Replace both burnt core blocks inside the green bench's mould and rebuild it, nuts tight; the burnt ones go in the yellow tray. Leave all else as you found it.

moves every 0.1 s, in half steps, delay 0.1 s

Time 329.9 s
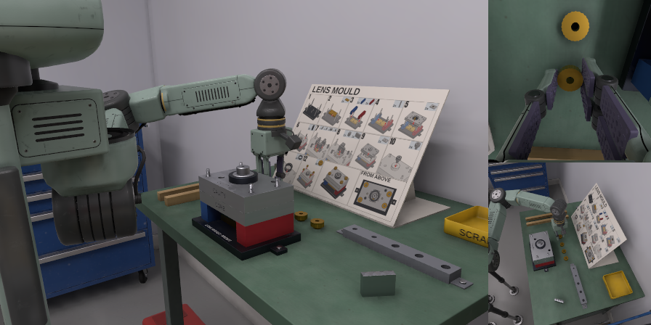C515 R511579475500600500417500444026e422531479

R500518500
R498506500500500500514
hold
hold
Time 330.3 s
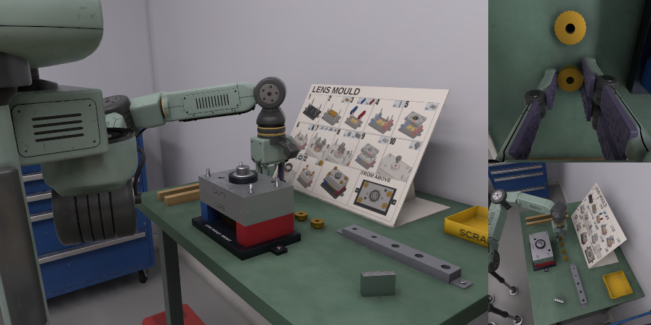C515 R511582475500600500416500446031e421533479

R500500500
hold
hold
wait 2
R500478500500500500530
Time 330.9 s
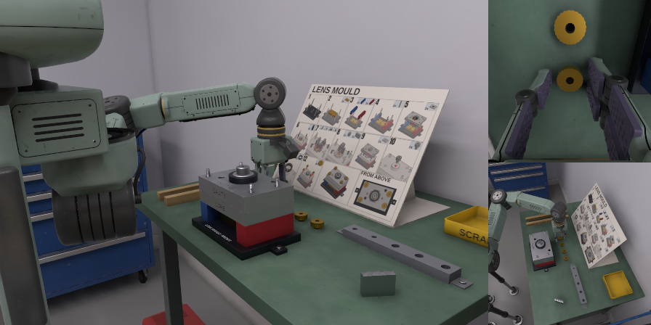C515 R511582475500600500416500446040e421533479

R500454500
R500424500
R500402500500500500540
R500384496500500500540
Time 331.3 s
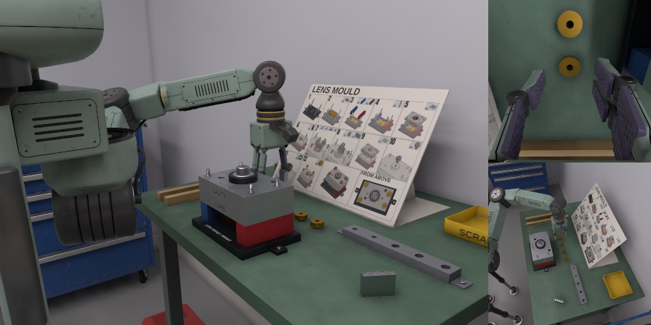C515 R511567475500600500416500446062e423526478

R495380486500500500540
R478400451500500500540
R462430417500500500540
R452466393
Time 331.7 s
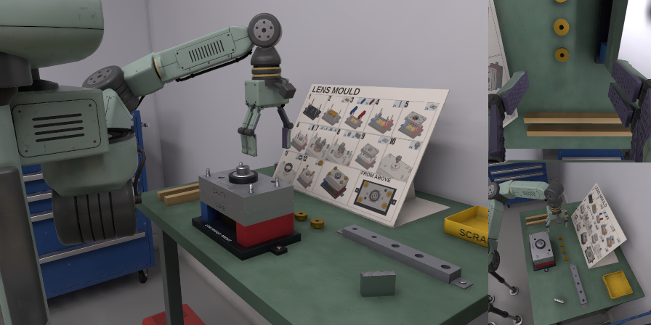C515 R507547466501600501416501446097e421516473

R447490384
R448510387
R450522397
R469534434
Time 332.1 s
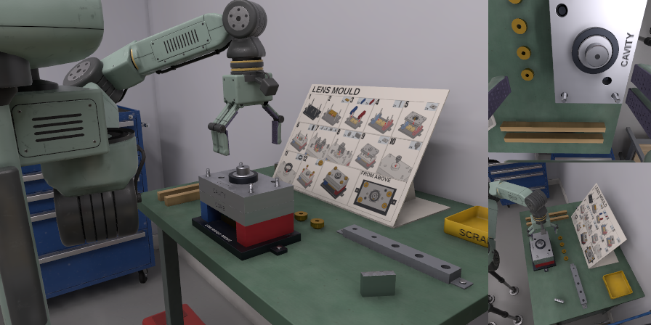C515 R496547443501600502416501446120e414513470

R488540475e490510501
R500530496
hold
hold
